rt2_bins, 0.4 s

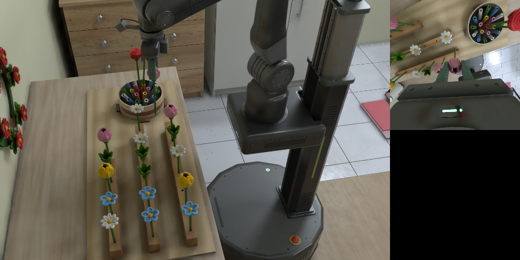R 448 50 271, 3 0 -100, -26 -97 -1, 29. Base. Camera 505 1096 1030, -12 -71 -69, -98 17 0

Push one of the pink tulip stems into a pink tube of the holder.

0 112 58 134 128 107 128 194 128 128 128
